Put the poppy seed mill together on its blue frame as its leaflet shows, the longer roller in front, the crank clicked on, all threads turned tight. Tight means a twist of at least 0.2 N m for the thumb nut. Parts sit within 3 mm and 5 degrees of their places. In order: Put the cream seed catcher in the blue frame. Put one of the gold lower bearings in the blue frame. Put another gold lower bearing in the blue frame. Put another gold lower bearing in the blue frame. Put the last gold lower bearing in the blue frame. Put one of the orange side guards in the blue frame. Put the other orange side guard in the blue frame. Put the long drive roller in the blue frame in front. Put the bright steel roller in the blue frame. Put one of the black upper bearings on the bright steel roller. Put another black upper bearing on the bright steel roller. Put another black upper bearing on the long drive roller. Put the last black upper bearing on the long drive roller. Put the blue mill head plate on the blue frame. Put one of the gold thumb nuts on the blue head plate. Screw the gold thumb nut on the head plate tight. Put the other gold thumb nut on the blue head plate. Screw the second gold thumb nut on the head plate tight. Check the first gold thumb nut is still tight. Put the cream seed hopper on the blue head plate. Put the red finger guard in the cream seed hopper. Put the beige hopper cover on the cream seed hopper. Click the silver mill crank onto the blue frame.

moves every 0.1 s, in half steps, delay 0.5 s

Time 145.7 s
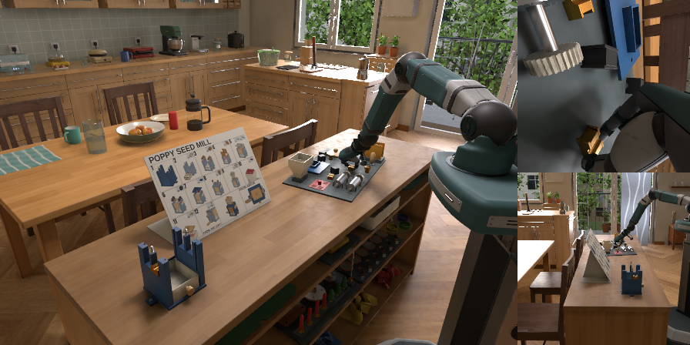C525 R607664623543576549417513554010t516528624i516561625m507544563e620544537

Rt501509498i501492498m500501500
Rt500503499i500497499
Rt500499500i500501500m500499500
Rt500497500i500503500m500499500
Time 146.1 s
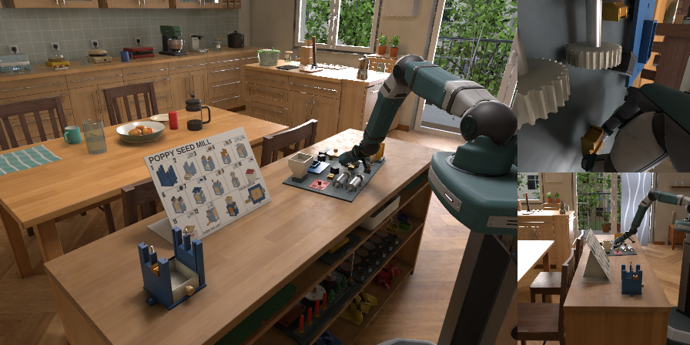C525 R607664623544564563413514547010t516528624i516561626m507544563e619546537

Rt500495500i500505500
R500500500500500500500t500493500i500511500m500501504
Rt500497500i500511500m500500504
Rt499500500i500511500m499500509
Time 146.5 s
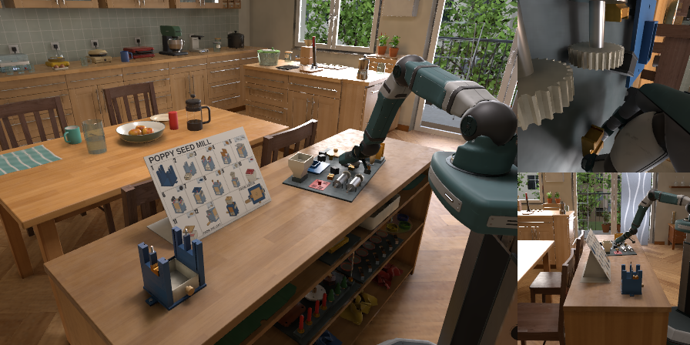C525 R607664622544564563413514547011t516527624i516562626m507545563e619546537

R500502502500502502500i500508500
R500500502493508509500m500500506
R499496504487516519500t500501500m500500502
R501496506487520523500i499504501m500500501
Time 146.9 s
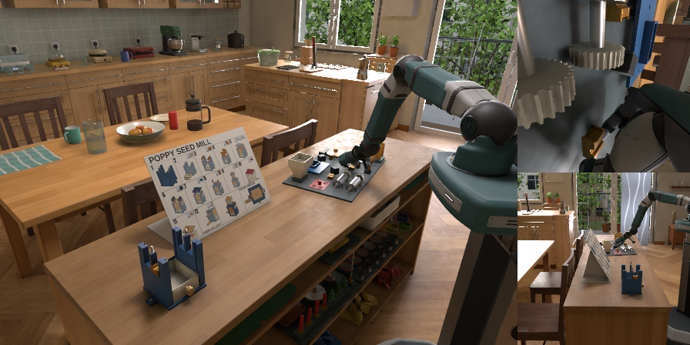C525 R607664622544564563413514547019t516521624i516567625m507544565e619546537

R501494506487518519500i499502501
R500496502492510511500i500497500m500500501
R500498500497504504500i500495500
Ri500495500
